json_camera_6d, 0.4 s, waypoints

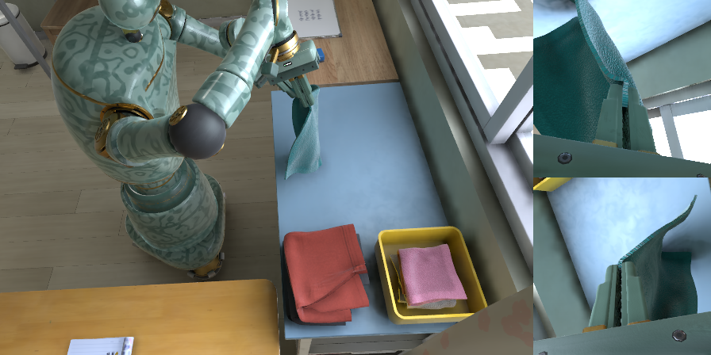R 93 -176 824, 43 69 58, -89 21 42, 3. L 72 -232 990, 72 65 23, 67 -74 -2, 3. Base. Camera 1695, -6 -55 -83
{"right": {"position": [0.093, -0.176, 0.824], "rotation": [-0.167, 0.694, -0.700, -0.886, 0.205, 0.415], "gripper": 0.003}, "left": {"position": [0.072, -0.232, 0.990], "rotation": [-0.156, -0.169, 0.973, 0.675, -0.738, -0.021], "gripper": 0.003}, "base": [0.000, 0.000, 0.000]}

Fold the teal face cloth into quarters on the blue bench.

{"right": {"position": [0.077, -0.179, 0.845], "rotation": [-0.071, 0.776, -0.627, -0.880, 0.247, 0.405], "gripper": 0.002}, "left": {"position": [0.061, -0.281, 0.996], "rotation": [-0.086, -0.371, 0.925, 0.755, -0.630, -0.182], "gripper": 0.001}, "base": [0.000, 0.000, 0.000]}
